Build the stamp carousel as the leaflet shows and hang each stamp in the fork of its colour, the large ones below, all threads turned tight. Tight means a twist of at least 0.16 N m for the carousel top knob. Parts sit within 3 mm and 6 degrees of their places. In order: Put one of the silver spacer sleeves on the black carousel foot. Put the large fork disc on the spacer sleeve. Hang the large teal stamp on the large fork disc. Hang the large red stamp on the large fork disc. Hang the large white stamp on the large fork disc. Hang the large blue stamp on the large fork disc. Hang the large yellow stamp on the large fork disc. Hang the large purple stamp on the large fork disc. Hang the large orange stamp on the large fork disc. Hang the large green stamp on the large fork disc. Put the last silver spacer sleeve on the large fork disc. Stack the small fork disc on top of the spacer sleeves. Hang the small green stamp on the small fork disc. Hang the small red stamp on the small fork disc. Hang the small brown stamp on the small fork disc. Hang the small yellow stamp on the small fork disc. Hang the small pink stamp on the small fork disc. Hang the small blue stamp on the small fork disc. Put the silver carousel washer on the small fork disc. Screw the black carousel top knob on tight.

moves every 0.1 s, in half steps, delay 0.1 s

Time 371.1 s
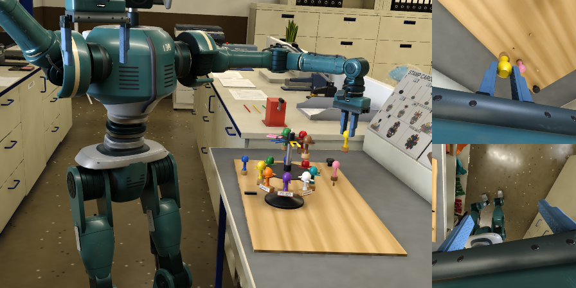C517 R440536500500600501420500440110e371497524 L611601624500600501439499580023e558551678

L451478399e521498457
L445482401e518498453
L442484404e520496450
L438488408e516500448
L434490411
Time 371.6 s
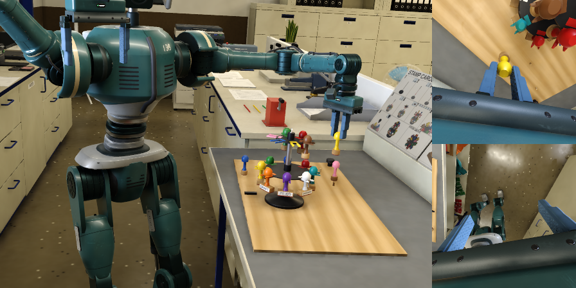C517 R440536500500600501420500440110e371497524 L596596598501600501439500580023e563551666

L427494416
L419496424
L410496437
L410498452
L424502474
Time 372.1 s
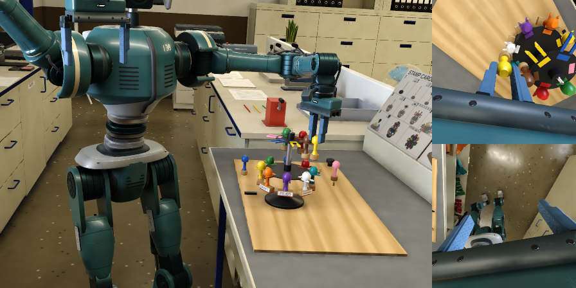C517 R440536500500600501420500440110e371497524 L577595580501600500439500580023e566552653

L444502491
L470502499
hold
hold
L500500500
